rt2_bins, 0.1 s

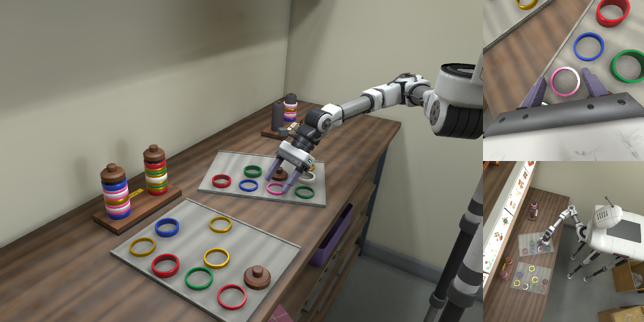R 639 122 33, 24 60 -76, 92 -39 -1, 69. Base. Camera 241 943 588, 48 -74 -47, -83 -55 3

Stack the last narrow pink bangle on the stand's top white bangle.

0 128 128 126 128 128 128 94 128 128 128
